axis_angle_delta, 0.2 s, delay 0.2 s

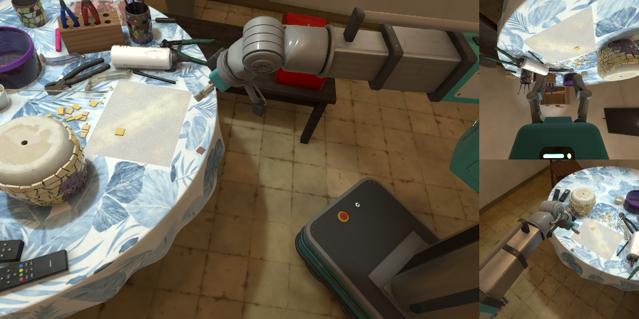R 547 546 233, 52 20 -83, -36 93 0, 42. Camera 152 825 707, 38 -40 -83, -61 -79 11

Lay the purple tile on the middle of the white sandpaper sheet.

position: 0.0 0.0 -4.7; rotation: 0.36 -0.93 0.02 1.0
